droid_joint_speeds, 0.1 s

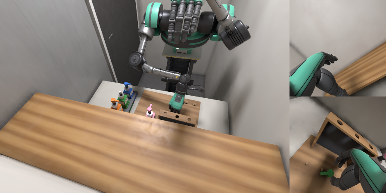R joints 60 13 -78 94 20 -92 85, 481 50 70, -1 0 -100, 98 -18 -1, 33, tips 15 23 124, 24 71 126, 6 70 125, -10 40 66, -21 39 59. L joints 107 4 -45 74 27 -98 41, 582 2 624, 50 0 -87, -87 0 -50, 96, tips 15 12 123, 21 -106 124, 4 -106 125, -13 -107 122, -28 -104 102. Torso joints 295. Base. Camera 980 46 855, -57 -23 -78, -28 96 -8

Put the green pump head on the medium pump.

[0.00, 0.00, 0.00, 0.00, 0.00, 0.00, 0.00, 0.66, 0.000, 0.000, 0.000, 0.000, 0.000, 0.000, 0.000, 0.000, 0.000, 0.000, 0.000, 0.000, -0.007, -0.001, 0.014, 0.00, 0.00, 0.00, 0.00, 0.00, 0.00, 0.00, 0.00, 0.000, 0.000, 0.000, 0.000, 0.000, 0.000, 0.000, 0.000, 0.000, 0.000, 0.000, 0.000, 0.000, 0.000, 0.000, 0.000, 0.000, 0.000, 0.00]
